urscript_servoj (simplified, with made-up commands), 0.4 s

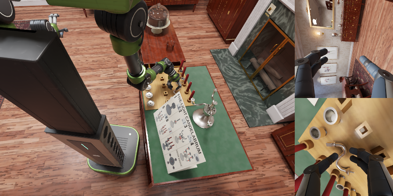R joints 25 6 65 -55 -75 -79, 386 -492 844, -10 -19 -98, 33 92 -21, 27, tips 0 -23 146, 12 22 147, -12 22 147. L joints 14 -19 140 0 -81 0, 501 326 1233, 95 24 -18, -17 -4 -98, 80, tips 0 49 146, 12 -48 147, -12 -48 147. Torso joints 824. Base. Camera -347 -345 1817, 53 5 -85, 12 -99 2
right: servoj([0.4377, 0.1017, 1.1305, -0.9546, -1.3127, -1.3709])
right: rq_move(200)
right: set_thumb([0.000, -0.023, 0.146])
right: set_index([0.012, 0.022, 0.147])
right: set_middle([-0.012, 0.022, 0.147])
left: servoj([0.2444, -0.3355, 2.4442, -0.0048, -1.4146, 0.0005])
left: rq_move(94)
left: set_thumb([0.000, 0.049, 0.146])
left: set_index([0.012, -0.048, 0.147])
left: set_middle([-0.012, -0.048, 0.147])
set_torso([0.824])
set_base([0.000, 0.000, 0.0000])

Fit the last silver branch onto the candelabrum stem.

right: servoj([0.4547, 0.1324, 1.0469, -0.9508, -1.2691, -1.3478])
right: set_middle([-0.012, 0.023, 0.147])
left: servoj([0.2437, -0.3347, 2.4436, -0.0051, -1.4152, 0.0011])
left: rq_move(93)
left: set_index([0.012, -0.048, 0.146])
left: set_middle([-0.012, -0.048, 0.146])
set_base([0.000, 0.000, -0.0002])
